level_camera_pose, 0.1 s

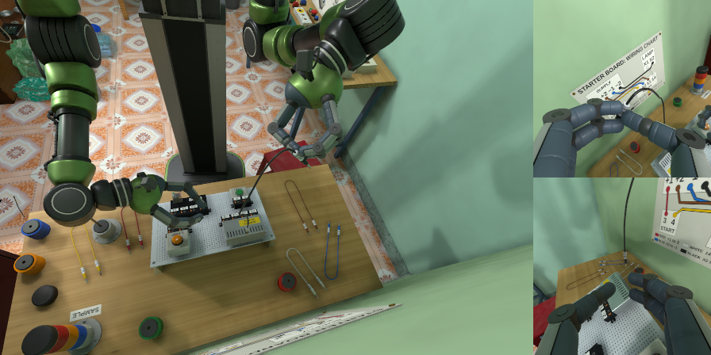R -87 553 225, 92 34 -16, -17 0 -99, 16, tips 0 -17 145, 12 16 146, -12 16 146. L 93 303 219, -14 42 -90, -84 43 33, 0, tips 0 8 130, 12 -8 132, -12 -5 130. Base. Camera 801, 12 86 51, 99 -13 0
R478638306592534484483500401016t500500500i500500500m500500500 L523576305486542410416543533000t500500500i500500500m500500500 B500500500

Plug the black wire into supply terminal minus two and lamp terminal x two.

L522575301483539410417544535000t500498499i500503498m500500499
